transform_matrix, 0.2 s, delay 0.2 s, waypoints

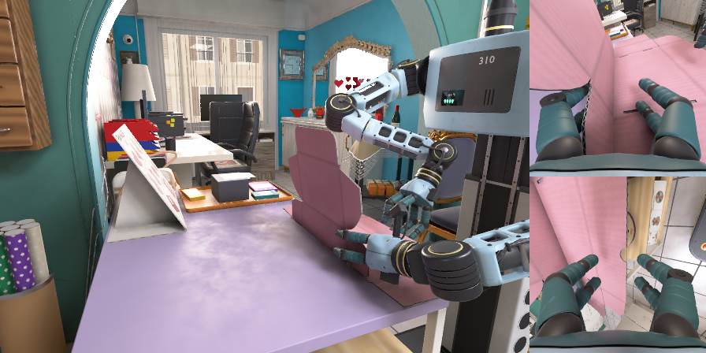R 299 -5 819, 60 6 -79, -80 6 -60, 50, tips 18 -33 131, 19 33 131, -19 33 131, -19 -33 131. L 494 69 838, 3 -97 -26, -96 5 -27, 54, tips 19 35 131, 19 -35 131, -19 -35 131, -19 35 131. Base. Camera 880 559 1130, -34 -91 -23, -94 35 -1
right matrix: -0.007 -0.797 0.604 0.299 -0.996 0.056 0.063 -0.005 -0.084 -0.601 -0.795 0.819; gripper: 0.050; thumb: 0.018 -0.033 0.131; index: 0.019 0.033 0.131; middle: -0.019 0.033 0.131; ring: -0.019 -0.033 0.131
left matrix: -0.272 -0.962 0.027 0.494 -0.253 0.045 -0.966 0.069 0.928 -0.270 -0.256 0.838; gripper: 0.054; thumb: 0.019 0.035 0.131; index: 0.019 -0.035 0.131; middle: -0.019 -0.035 0.131; ring: -0.019 0.035 0.131
base: 0.000 0.000 0.000

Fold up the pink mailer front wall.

right matrix: -0.008 -0.742 0.670 0.295 -0.996 0.064 0.059 -0.004 -0.086 -0.667 -0.740 0.807
left matrix: -0.278 -0.960 0.028 0.494 -0.257 0.046 -0.965 0.070 0.926 -0.275 -0.259 0.835; gripper: 0.039; thumb: 0.019 0.036 0.131; index: 0.019 -0.031 0.131; ring: -0.019 0.040 0.131
base: -0.001 0.001 0.000
